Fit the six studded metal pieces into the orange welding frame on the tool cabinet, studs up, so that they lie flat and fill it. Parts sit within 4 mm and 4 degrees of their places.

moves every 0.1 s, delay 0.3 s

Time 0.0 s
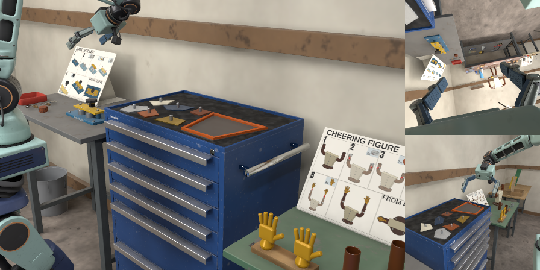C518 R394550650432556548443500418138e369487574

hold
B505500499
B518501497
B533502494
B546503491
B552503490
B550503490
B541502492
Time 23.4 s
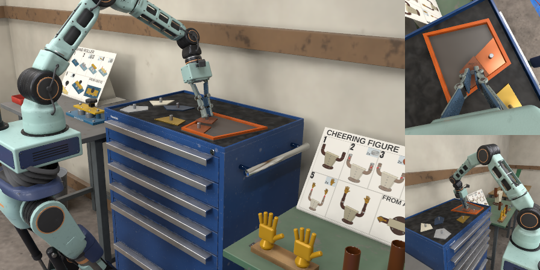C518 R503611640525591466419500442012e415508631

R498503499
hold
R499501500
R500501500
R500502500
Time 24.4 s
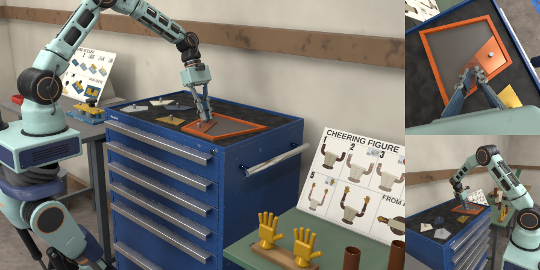C518 R503614640525591466419500442012e415508632

hold
R500496500
R500490500
R497484504500498500500
R494480510500494500500
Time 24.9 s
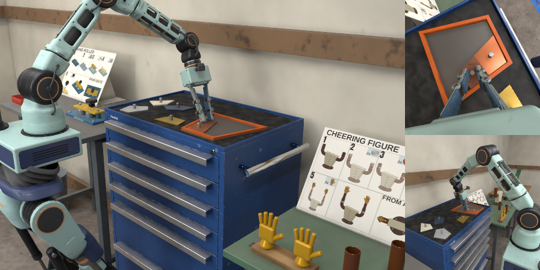C518 R503614640525591466419500442022e415508632

R488481519500487500510
R482487529499480500500
R476493538499474500500
R472498546500469500500
R470500549500466500500
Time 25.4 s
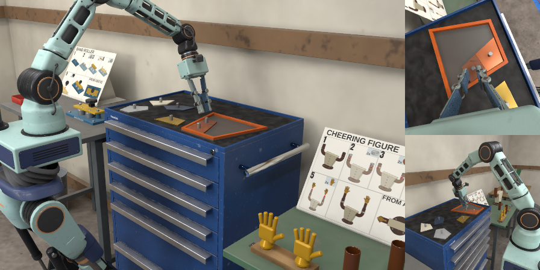C518 R500606644529591469425501433023e410504629

R469500550500465500500
R470500551500465500500
R470500550501465500500
R470500550501465500500
R470499550500465500500
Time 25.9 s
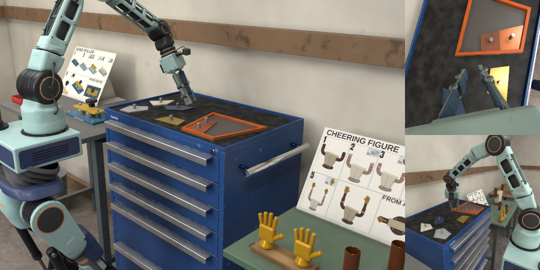C518 R485604669542590489475500403032e399497626

R470500551500465501500
R471500551501465501500
R471501550501464500500
R471500551501464500500
R473501547501467500500
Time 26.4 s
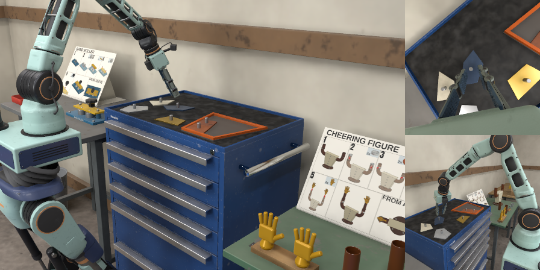C518 R467604700539590520547499412032e398496624

R478502539501472501500e525513503
R484503529501480501500e523512503
R490504519501487500500
R494504511501492500500
R497503505
